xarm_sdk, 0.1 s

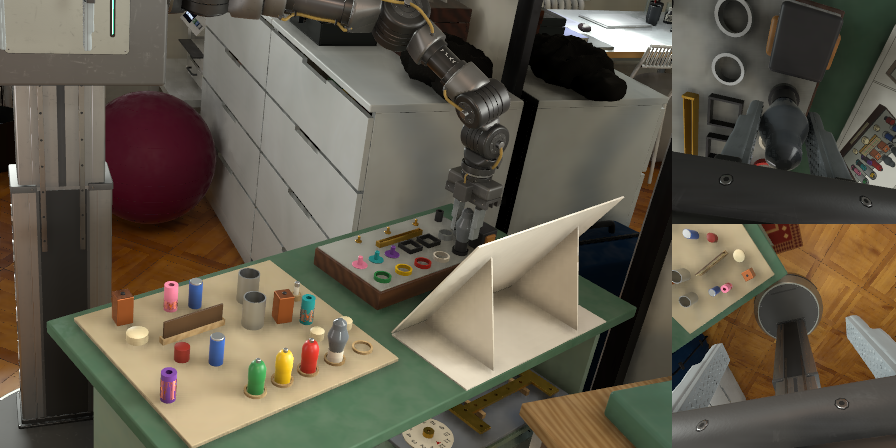R 382 -54 509, 0 0 -100, 0 -100 0, 110. L 317 778 102, 0 0 -100, 93 36 0, 39. Base. Camera 1734 -133 925, -82 36 -46, 34 93 12
right.set_servo_cartesian([382.3, -53.6, 509.0, -180.0, 0.0, 0.0])
right.set_gripper_position(850)
left.set_servo_cartesian([316.7, 777.5, 101.5, -179.8, -0.2, 111.2])
left.set_gripper_position(303)
base.move(0.0, 0.0, 0.0)

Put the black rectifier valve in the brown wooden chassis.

right.set_servo_cartesian([382.9, -53.1, 508.7, -180.0, 0.0, 0.0])
left.set_servo_cartesian([316.8, 777.7, 93.3, -179.9, -0.2, 111.2])
left.set_gripper_position(227)
